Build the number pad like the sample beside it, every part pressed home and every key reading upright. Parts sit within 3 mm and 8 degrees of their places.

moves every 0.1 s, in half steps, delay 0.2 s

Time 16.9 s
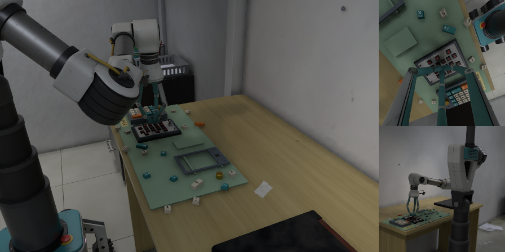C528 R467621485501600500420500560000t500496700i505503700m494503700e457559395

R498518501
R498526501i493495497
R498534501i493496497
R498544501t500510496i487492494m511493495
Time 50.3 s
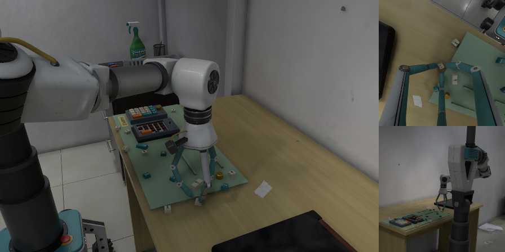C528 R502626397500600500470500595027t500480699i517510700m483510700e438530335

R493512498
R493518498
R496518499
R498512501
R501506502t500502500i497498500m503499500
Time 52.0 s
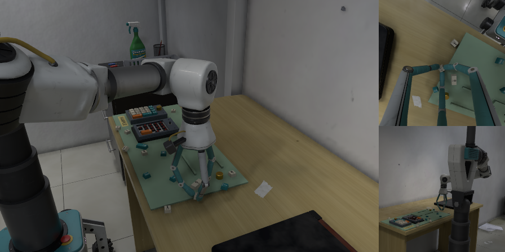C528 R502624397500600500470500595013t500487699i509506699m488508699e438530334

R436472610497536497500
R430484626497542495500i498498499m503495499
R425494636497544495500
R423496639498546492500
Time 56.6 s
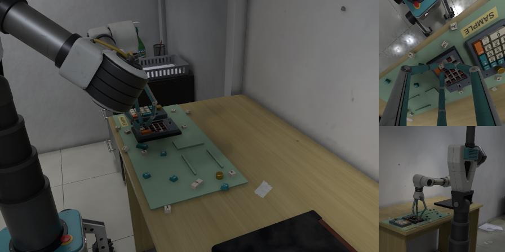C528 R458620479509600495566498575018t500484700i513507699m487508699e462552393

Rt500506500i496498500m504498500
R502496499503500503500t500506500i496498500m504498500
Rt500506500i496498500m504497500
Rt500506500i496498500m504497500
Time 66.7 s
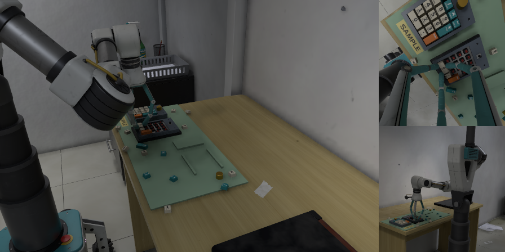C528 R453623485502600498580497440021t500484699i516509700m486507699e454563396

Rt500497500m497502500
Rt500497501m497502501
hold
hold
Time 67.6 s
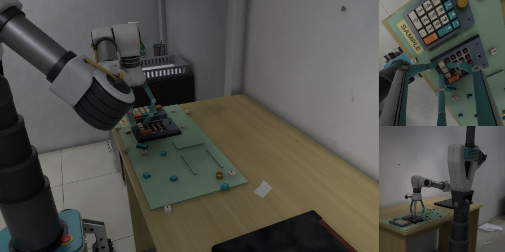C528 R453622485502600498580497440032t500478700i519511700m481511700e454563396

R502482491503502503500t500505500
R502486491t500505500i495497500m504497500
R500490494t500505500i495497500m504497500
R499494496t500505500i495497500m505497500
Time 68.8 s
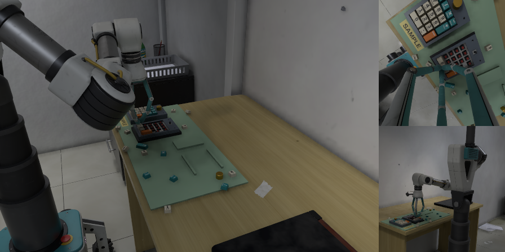C528 R454619483501600500580499440000t500494700i505503701m494503701e455561393

R501512510t500506498
R499514502
R498518501
R498524501
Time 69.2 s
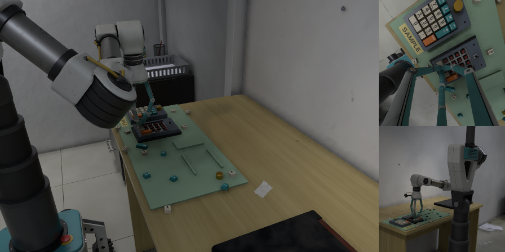C528 R455621486500600500580500440000t500494700i505503700m495503700e455561396

R496532501
R496538501
R498544501
R498544501i493495498
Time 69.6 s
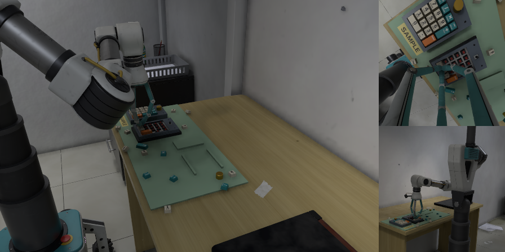C528 R455622486500600501580500440000t500495699i504503699m494503699e455562395

hold
hold
R498524499
R498504499
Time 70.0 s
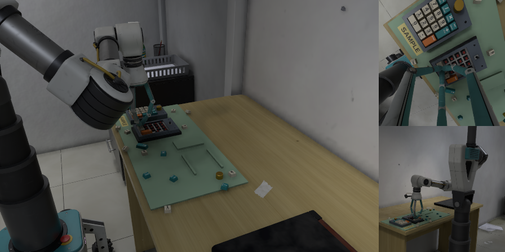C528 R455622486501600501580500440000t500495699i504503699m494504699e454562396

R498492499t500501499i497497499m505497499
R496482499t500502500i499498500m501499500
R491478498500494500500i497498499m502498499
R484476496500488500500t500505499i494496498m506497498
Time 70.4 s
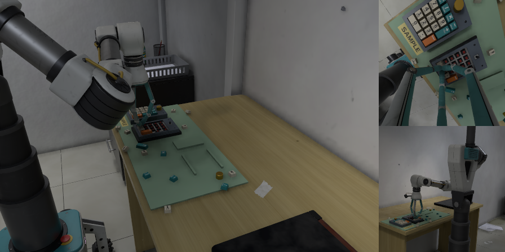C528 R455622486500600500580500440000t500494699i505503700m495503700e455562396

R471482491500474500500t500505498e510484485
R461484488500464500500t500505498
R452490484502456499500i494496497
R452496484500454500500
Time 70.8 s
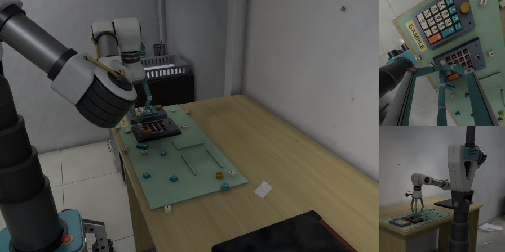C528 R452618485500600500585500448000t500495700i505503700m495503700e456561395

R460508488500462500500
R473520491500474500500
R484526496
R491524498500494500500
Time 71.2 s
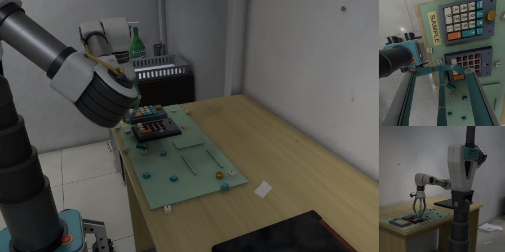C528 R445618482500600501596500470000t500495700i505503700m495503700e456559393

R496514501
hold
hold
hold
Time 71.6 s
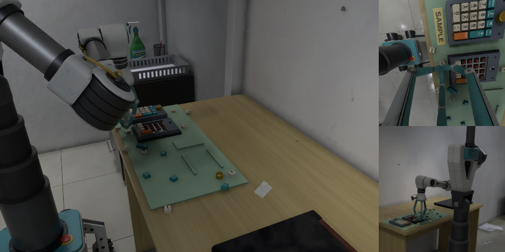C528 R443622482500600501597500475000t500495700i505503700m495503700e455560392

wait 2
R497508511499504498500
R495518520
R494520518498504499500
R497516511
R497510503t500504498
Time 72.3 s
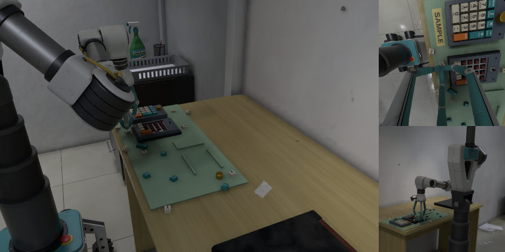C528 R443624483500600500596500473000t500495700i505503700m495503700e455561393

hold
R492502500
R488500501i494497498
R482500501
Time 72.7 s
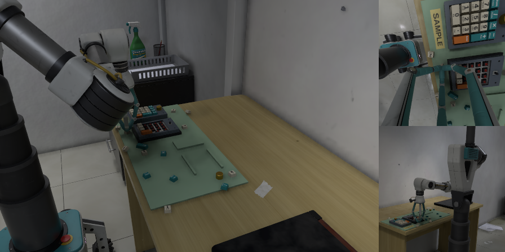C528 R443626484500600500596499472000t500495699i505503700m495503700e454562395

R482500501
R482500501
R482500501
R482500501
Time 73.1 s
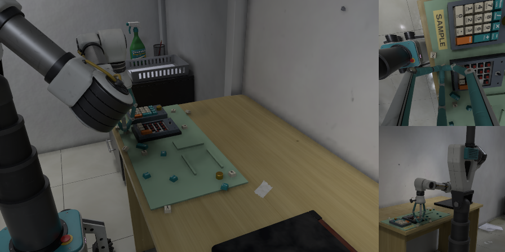C528 R441626484500600500596499472000t500495699i505503700m495503700e453563395

R482500501
R486498502
R492494502
R496490501
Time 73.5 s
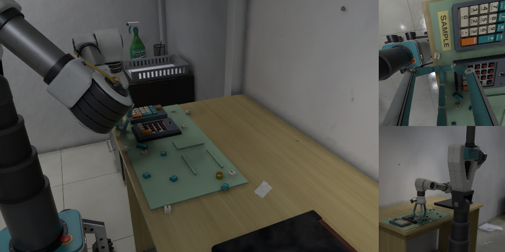C528 R438626484501600500596499472000t500495699i504503700m495503700e452564395

R501484502
R500484500t500499499i499499498m501499498e509490495
R500486500t500491500i507504499m494503499
R498492501500500500500t500486500i512507500m489506500
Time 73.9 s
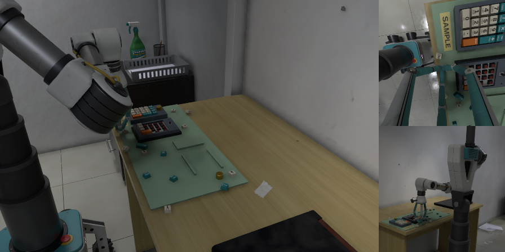C528 R437625484500600500596499472000t500495699i505503700m495503700e452564395

R499496502t500488501i511507501m489506501
hold
R499498502502498501500t500499500i502501500
R499498502
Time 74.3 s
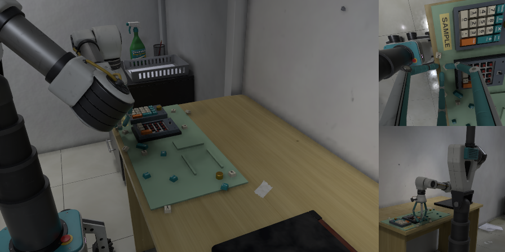C528 R438624484500600500596500472023t500481699i515509700m485508699e453563396

hold
R498498501500500500500
hold
hold
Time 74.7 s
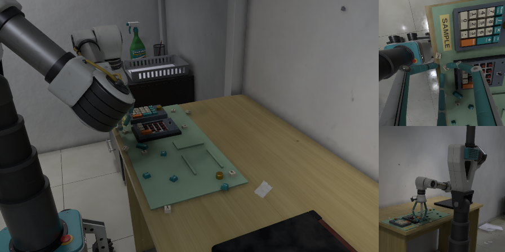C528 R438624485500600501596501473027t500480699i517510700m483510700e453563395

hold
R501498502500492500500
R502498501500480500500
R506498500499458498500
R510498499499440498500
R514498498499428498500
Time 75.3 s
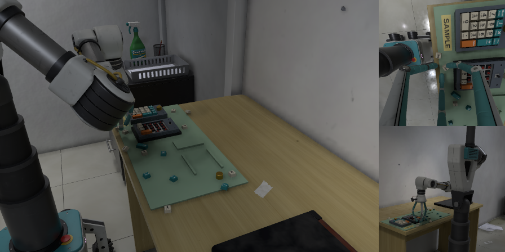C528 R438623485500600501598501480027t500480699i517510700m483510700e454562395

R514498498500426500500e531460494
R510498499500440500500
R506498500500458500500
R502498499500478500500
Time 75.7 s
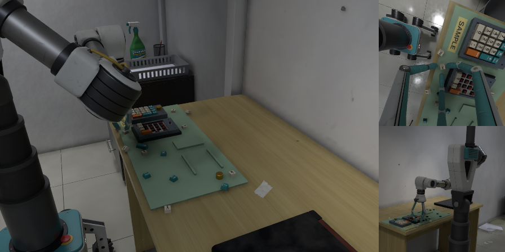C528 R441623484500600501598500521027t500480699i517510700m483510700e458557395

hold
hold
hold
R498508501498500501500
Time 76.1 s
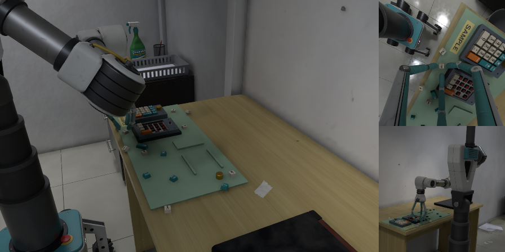C528 R442623484500600501594500535027t500480699i517510700m483510700e461554394

R498518501
R498524501
R498520501
R498514501
R499508502t500502500i498498500m503499500
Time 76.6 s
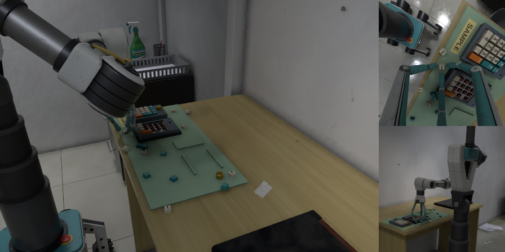C528 R442626484499600500594501535027t500480699i517510700m483510700e460555395

Rt500504500i496497500m505498500
Rt500504500i496497500m505498500
Rt500504500i495497500m505497500
Rt500504500i495497500m504497500
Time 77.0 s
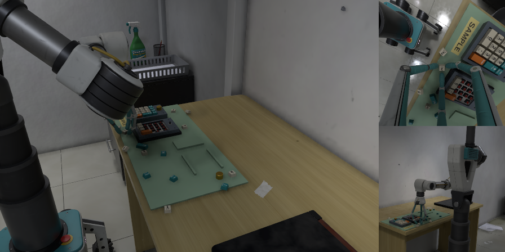C528 R442628484499600500594501535022t500482699i515509700m485509700e459556394

Rt500501500i499499500m501499500
Rt500503499i495497498m504497498
Ri495496497
R498496501t500505498i494495497m505497498
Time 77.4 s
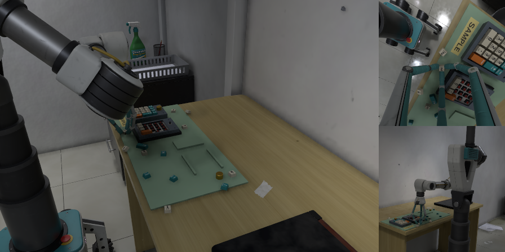C528 R442628484500600500594500535015t500485700i512507700m489506700e459556394

R498486501m505498499
R498472501
R504456499498494501500
R510448499496484501500
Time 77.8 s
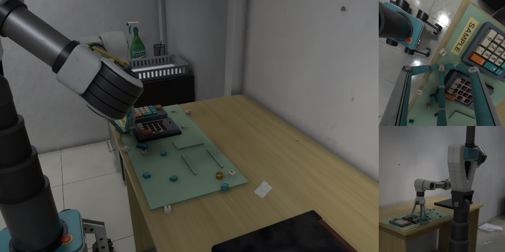C528 R442628484499600500594500535013t500486699i511507699m490505699e459556394

R522450498493464504500
R533460499491448506500
R546476500488430509500e537442515
R554488500489420513500
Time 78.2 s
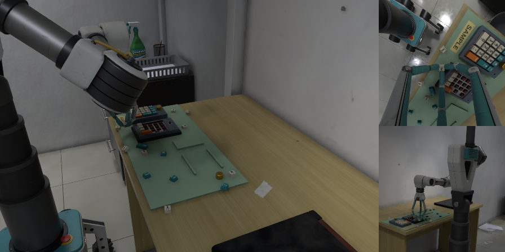C528 R443620484499600498590502543013t500486699i511507699m491506699e462552395

R558494499490414515500
R557498497490414517500
R553502498492418517500
R547508498494428516500
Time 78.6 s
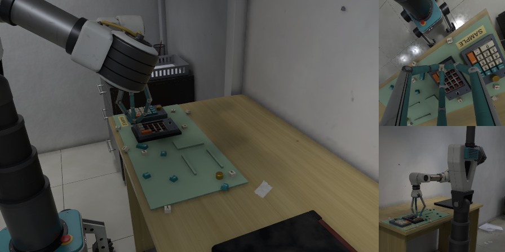C528 R452617483494599491562511578013t500486699i511507699m491506699e468542399

R535512499495446514500
R523514500496464509500
R511512501i495494498
R502508501500492500500
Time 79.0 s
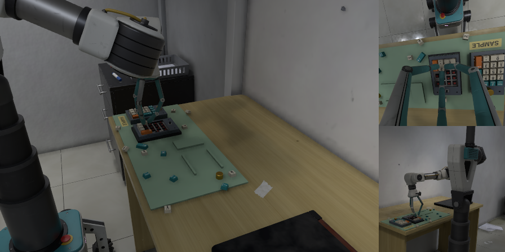C528 R461618482490598483521519596013t500486699i511507699m491506699e471537403

hold
hold
R496500501500500500500
hold
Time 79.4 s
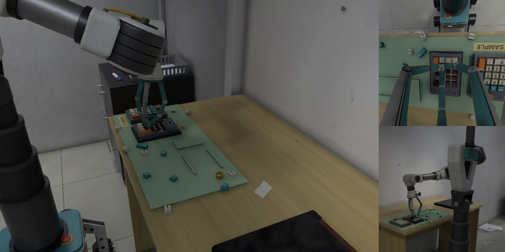C528 R463620482490598482513520597013t500486699i512506699m491506699e471538404

R498498501
R498498501
R498504499498502501500
R496510499
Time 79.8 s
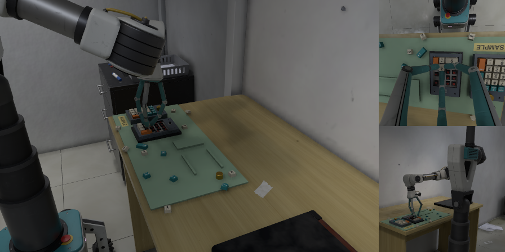C528 R462620482490598482513520597013t500486699i512506699m491506699e471538404

R496512499i494495498m503497498
R496508501
hold
hold
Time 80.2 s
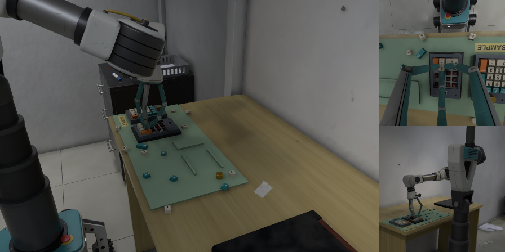C528 R462622481489598481513520597013t500486699i512506700m491505699e471538404

R498500501
Rt500504499i496497498m502498499
Rt500501500i499499500m501500500
Rt500499500i501500500m500501500
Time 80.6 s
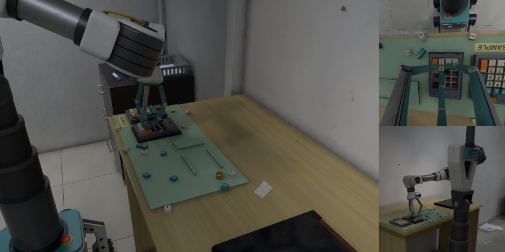C528 R462623481489598481513520597013t500486699i512506700m491505699e471539404

Rt500499500i502500500m499501500
Rt500498500i502501500m498501500
Rt500498500i503501500m498501500
Rt500497500i504502501m498501500
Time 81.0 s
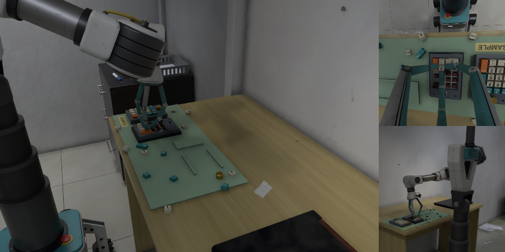C528 R462623481489598481513520597016t500484699i512507699m490506699e471539404

Rt500499500
Rt500501500i505502501
hold
Ri506502501
R499494502
R499488502499500498500i506501501
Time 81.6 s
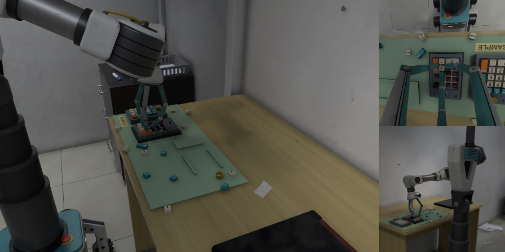C528 R462623481489598481514520597019t500483699i514508699m487507699e471539404

R499482502507500494500i506501501
R500478500516500490500t500502500i499499500m502499500
R503480495524502487500t500504500i495498499m504498500
R502484493525502487500t500504500i494498499
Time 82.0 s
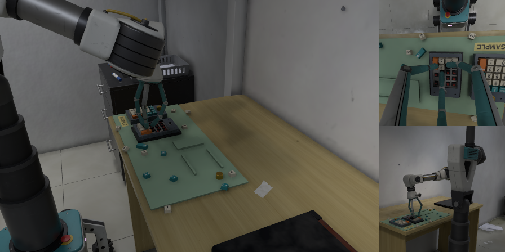C528 R462621482491598483514518597023t500483699i519509700m487507699e471538404

R500488494522500488500t500504500i495498500m504498500
R499492496516500491500t500504500i496498500m504498500
Rt500504500i496498500
Rt500504500i496498500m504498500
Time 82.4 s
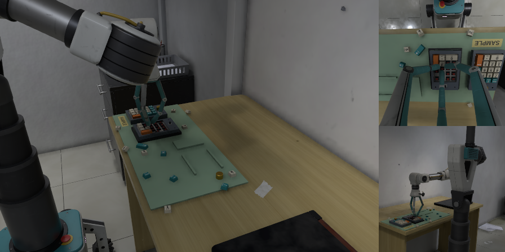C528 R464619482499600497515503599011t500488699i512507699m492505699e470538394

Rt500504500i496498500m503498500
Rt500504500i496498500m503498500
Rt500505500i496498500
R496498501i496498500
